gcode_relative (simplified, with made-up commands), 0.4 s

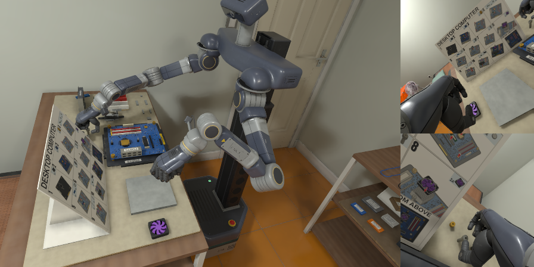R 676 -94 71, -1 -1 -100, 100 -6 -1, 14, tips 17 26 107, 17 68 108, 6 43 74, -10 40 66, -21 39 59. L 433 350 182, 0 0 -100, -100 1 0, 10, tips 18 -29 107, 17 -64 108, 6 -44 74, -10 -40 66, -22 -39 59. Base. Camera 617 903 797, -37 -73 -58, -92 36 14

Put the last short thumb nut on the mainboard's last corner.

T1 G91 G1 X32.1 Y26.3 Z-27.0 A0.0 B-0.3 C15.1 S14.2
T2 G91 G1 X0.1 Y0.3 Z-0.1 A0.0 B0.0 C0.0 S9.9
